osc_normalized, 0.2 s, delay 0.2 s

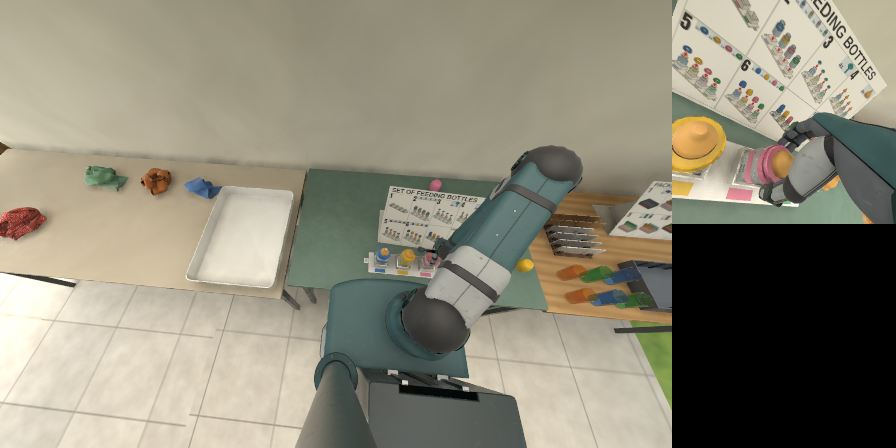R 361 -209 130, -20 -2 -98, 89 -42 -17, 60, tips 15 10 125, 24 84 125, 6 85 126. Base. Camera 4 178 1037, 46 4 -88, 9 -100 0

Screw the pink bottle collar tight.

[0.001, 0.012, -0.003, -0.228, 0.003, 0.327, -0.06, 0.000, 0.026, 0.000, 0.002, -0.030, 0.000, 0.000, -0.035, 0.000, 0.000, 0.000, 0.000]
